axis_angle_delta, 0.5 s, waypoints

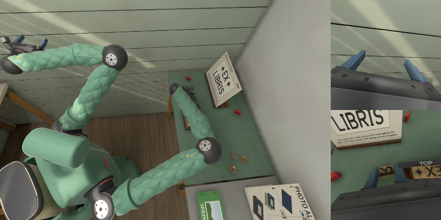R 910 -28 949, 67 -37 -64, -46 -89 4, 41. L 240 672 1344, 67 74 -7, 73 -67 -10, 110. Base. Camera 298 -349 1947, 32 33 -89, 76 -65 4

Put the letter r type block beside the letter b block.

right position: -5.3 -3.3 0.0; rotation: -0.04 0.00 1.00 34.6; gripper: 3.1
left position: 0.0 -0.2 0.1; rotation: 0.82 -0.56 0.11 0.1
base: 0.0 0.0 0.0
